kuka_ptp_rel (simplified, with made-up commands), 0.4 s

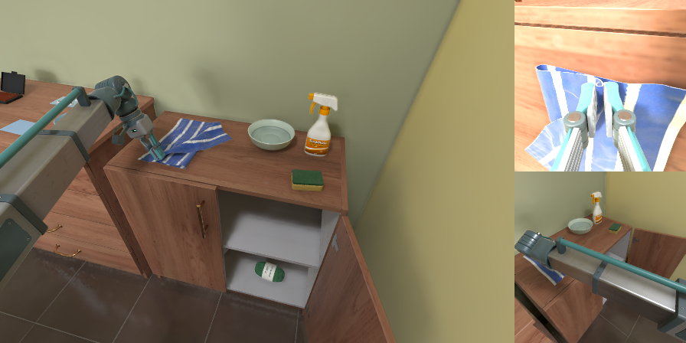R joints -11 94 156 124 -22 -98 8, 776 55 837, 1 -38 -92, -1 92 -38, 7. Torso joints 506. Base. Camera 180 -399 1360, 74 14 -65, 22 -98 3

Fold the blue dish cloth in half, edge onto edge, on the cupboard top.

PTP_REL {A1 -0.71, A2 -0.16, A3 1.1, A4 1.2, A5 -0.70, A6 -0.36, A7 0.56}
GRIP(4.4)
